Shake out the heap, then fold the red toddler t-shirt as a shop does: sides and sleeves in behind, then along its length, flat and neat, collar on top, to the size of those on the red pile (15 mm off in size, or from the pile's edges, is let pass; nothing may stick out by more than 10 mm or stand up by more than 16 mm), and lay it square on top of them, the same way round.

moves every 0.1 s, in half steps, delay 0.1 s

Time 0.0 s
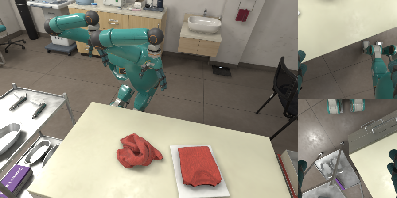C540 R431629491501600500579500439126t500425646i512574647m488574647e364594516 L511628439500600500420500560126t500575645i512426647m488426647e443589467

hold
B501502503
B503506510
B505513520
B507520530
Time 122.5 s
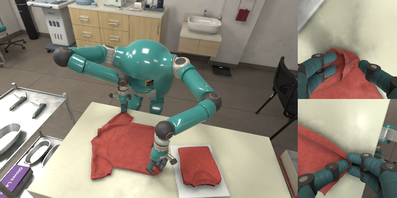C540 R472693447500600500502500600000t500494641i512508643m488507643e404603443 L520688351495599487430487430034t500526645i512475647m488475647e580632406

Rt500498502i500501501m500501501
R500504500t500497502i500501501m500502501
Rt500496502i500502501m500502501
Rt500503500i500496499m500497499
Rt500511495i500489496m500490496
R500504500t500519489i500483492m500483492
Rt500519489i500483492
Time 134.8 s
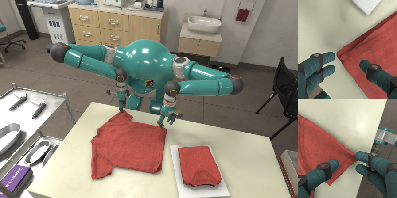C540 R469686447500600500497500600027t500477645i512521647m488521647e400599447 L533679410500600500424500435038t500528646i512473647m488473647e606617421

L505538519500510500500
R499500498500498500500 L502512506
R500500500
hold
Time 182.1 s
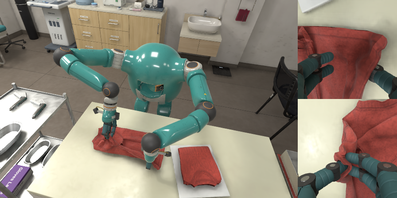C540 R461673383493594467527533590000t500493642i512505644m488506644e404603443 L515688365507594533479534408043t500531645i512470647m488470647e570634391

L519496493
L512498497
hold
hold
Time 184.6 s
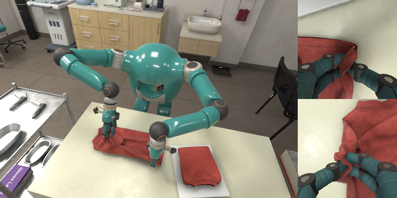C540 R461673383493594467527533590000t500493642i512505644m488506644e404603443 L518688361502600507478508403000t500505642i512492644m488492645e582631392

Lt500481488i500516492m500517492
Lt500479487i500517491m500518491
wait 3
R501500504494504500500 L501496504488500503500
R502502508489508499500 L503494510479500506500
R503504512489510499500 L504492513477500507500
R501504512489512499500 L503492512478500504500
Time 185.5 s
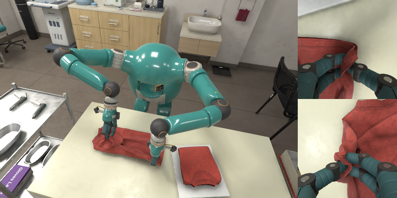C540 R461673384492593464530537588000t500493642i512505644m488506644e403603444 L518688362500600500478500403000t500505642i512493644m488493645e586631392

R501506512489512497500 L503494512478500504500
R503506512489510497500 L503496512477500507500
R504508513489510497500 L504498513477500507500
R504508513489510497500 L504500513479500506500
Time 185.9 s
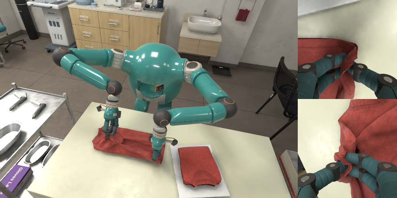C540 R462674386490590457538543582000t500493642i512505644m488506644e402603444 L519686364496598482478482404000t500505642i512493644m488493645e593629394

R504510513487510498500 L504502513478500504500e523490508
R504510515484512496500 L504502513476500505500e519494507
R505512517484512496500 L504500513477500507500
R503516518486512496500 L504502515479498506500
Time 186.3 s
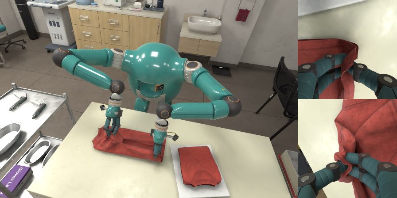C540 R463676389488585449546550573000t500493642i512505644m488506644e402604444 L519686367492593465479464409000t500505642i512493644m488493645e598628396

R502516516484512496500 L504500513476498505500
R502518516484512494500 L504502513476500505500
R502520516484512494500e505518488 L504504513478500504500
R504520515482512495500e508520483 L503504512478500504500
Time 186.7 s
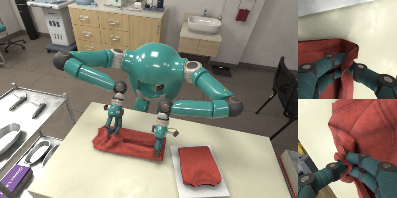C540 R463679393486579440554556562000t500493642i512505644m488506644e402608443 L520686370488586449481448417000t500505642i512493644m488493645e601630397

R504522515482512495500e509526481 L503506512477500507500
R504522513484510494500e512526482 L503506512479500506500i500517492
R502514508491506496500e507518490 L502504508487500504500
R501504502 L499500502e496498499
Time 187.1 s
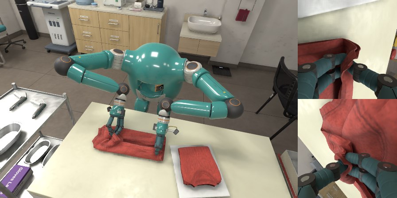C540 R464684396484571432561561550000t500493642i512505643m488506644e404613439 L521687372485575436483434427000t500505642i512493644m488493645e602633397

Lm500518491e500494500
L500500500
hold
hold
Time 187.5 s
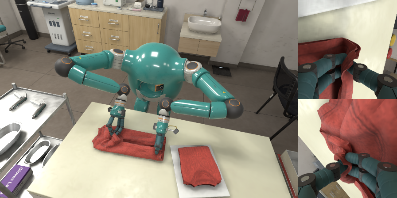C540 R464684396484571431562562548000t500493642i512505643m488506644e405614438 L521687372485574434483433428000t500505642i512493644m488493645e602633397

hold
R501500502
R502500506502504506500 L500502500498500501500
R505500511503506512500
R506500515506506515500 L500504500496500501500
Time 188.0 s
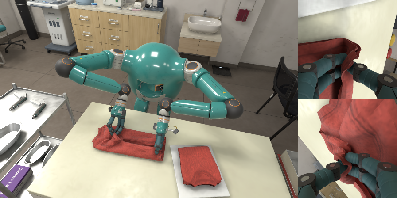C540 R464685397480571432561563548000t500493642i512505644m488506644e406614437 L521687372485573434483432429000t500505642i512493644m488493645e602634397

R504502515506506515500
R504502513504508515500 L501504502496500501500
R506502515504508515500 L501504502494498502500
R506500515506506515500
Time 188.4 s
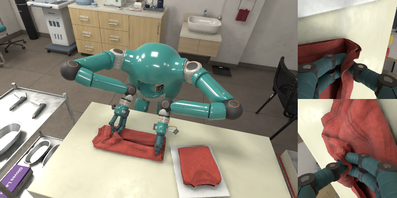C540 R465685401469570436556568548000t500493642i512505644m488506644e414614431 L521688373484571432484430431000t500505642i512493644m488493645e602635397

R506500513506506515500 L500502500496500499500
R502502508
R501502504
hold
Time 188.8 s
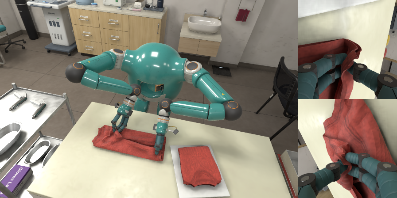C540 R466685403461570440552571548000t500493642i512505644m488506644e421614427 L521688372484569430484428432000t500505642i512493644m488493645e601636397

R500500500
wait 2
R500500500505500496500t500518490i500487494m500487494 L500498500502500499500t500483490i500514493m500515493
R500498500514500492500t500508497i500496499m500495499 L501494502504500501500t500493496i500507497m500507497
R500498500518500489500t500492502i500510502m500509502 L501492502508500500500t500511502i500491501m500492501
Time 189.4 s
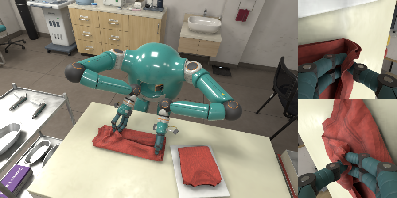C540 R466685403463572442553568550000t500493643i512505644m488506644e420614428 L521688373484570431484429432000t500505642i512493644m488493645e601636397

R500498500520500488500t500490503i500510503m500510503 L501494504510500497500t500513503i500491502m500491502
R500498500520498488500t500485503i500515503m500515503 L500496506512500497500t500517503i500486502m500486502
R502500499520498488500t500493501i500506501m500506501 L501496510515500496500t500508502i500494501m500494501
R502500499522498490500t500495500i500506500m500505500 L503496512516500498500t500505501i500495501m500495501
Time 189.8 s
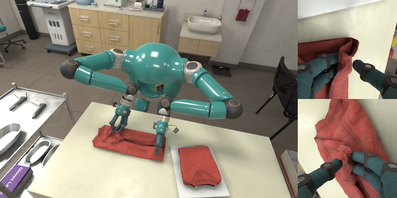C540 R466685403470583453558555560019t500481646i512517647m488517647e413612432 L521687374486576437483435426020t500519645i512482646m488482646e602634397

R500498500522496490500t500500499i500501500m500501500e478490519 L504496513516500498500t500501500m500499500
R500498500520496488500t500497500i500503500m500503500 L504496515517502495500t500502500i500498500m500498500
R500500500518498489500t500499500i500501500m500501500 L502494516519502495500
R499500498518498489500t500497500i500503500m500503500 L502494516520500496500i500499500e498480501
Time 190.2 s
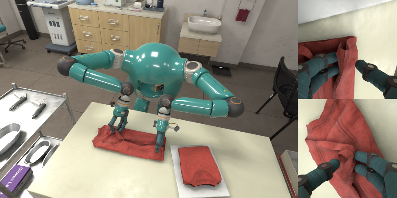C540 R467685404478591466561540568024t500479645i512520647m488520647e409611436 L522686377488584447481445418025t500522646i512480647m488480647e602631397

R499500498518498491500t500499500i500501500m500501500 L504496513522500496500m500499500
R500500500518498491500t500498500i500502500m500502500 L506494513523500493500
R502500499516498489500 L505494511523500493500
R501500498516496489500t500498500i500502500m500502500 L501492510521500494500
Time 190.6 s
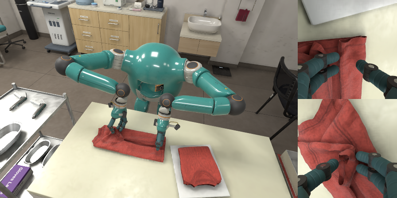C540 R467685404486597479562525574028t500477645i512522647m488522647e406611438 L523685381491592462480461410026t500522646i512479647m488479647e602628397

R499500498516496491500i500501500m500501500 L500492508522500496500
R499500498514498492500t500498500i500502500m500502500 L500490506524500495500
R500500500512498492500t500499500i500501500m500501500 L499488504523500493500
R500500500510498493500t500499500i500501500m500501500 L499486504523500493500
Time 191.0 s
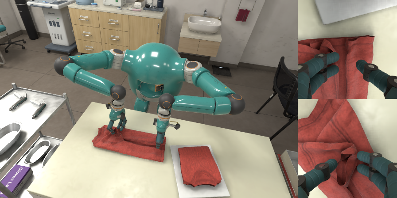C540 R467685404493599489562513577032t500475645i512524647m488524647e404613439 L523683383495597478479477405027t500522646i512479647m488479647e601626397

R499500498510498493500i500501500m500501500 L499482502523500493500
R499500498510500493500t500499500 L496476501522500496500
R500500500510500493500m500501500 L496474501522500496500
R500500500507498496500 L498482501517500495500
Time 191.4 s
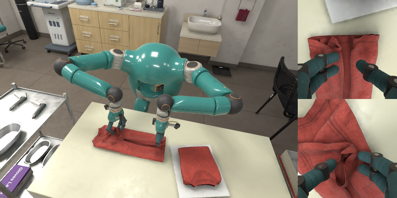C540 R467685404499600497562503578033t500474645i512525647m488525647e403614440 L522679384498600495478495403027t500522646i512479647m488479647e597625396

L498492501
L500498500
hold
Rt500499500i500501500m500501500
R500498494505498496500t500498500i500503500m500502500
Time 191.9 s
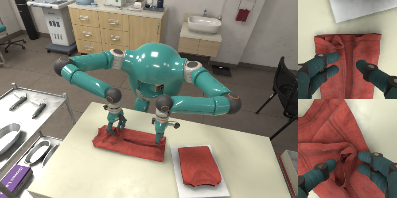C540 R467685404500600500561500579034t500474645i512525647m488525647e402615440 L522677384500600501478501402027t500522646i512479647m488479647e595624395

R498496486512494492500t500499500i500501500m500501500
R499496484518490491500t500496500i500504500m500504500
R502498485518488491500t500499500i500501500m500501500
R506498486518488489500t500497500i500504500m500504500e517506485
